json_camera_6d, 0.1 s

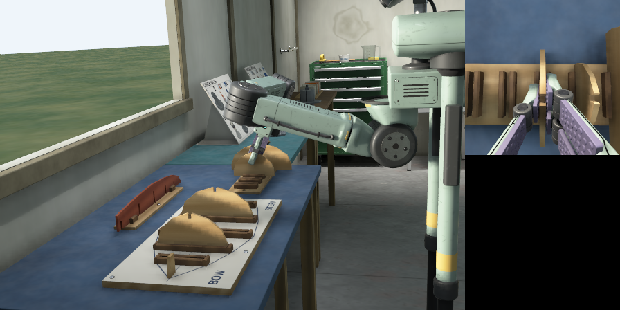R 65 13 1786, -33 89 30, 25 -22 94, 5. Base. Camera 477, -6 -97 -22
{"arm": {"position": [0.065, 0.013, 1.786], "rotation": [-0.908, -0.390, 0.150, 0.252, -0.225, 0.941], "gripper": 0.005}, "base": [0.000, 0.000, 0.000]}

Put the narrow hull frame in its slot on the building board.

{"arm": {"position": [0.062, -0.013, 1.771], "rotation": [-0.908, -0.390, 0.150, 0.252, -0.225, 0.941], "gripper": 0.000}, "base": [0.000, 0.000, 0.000]}
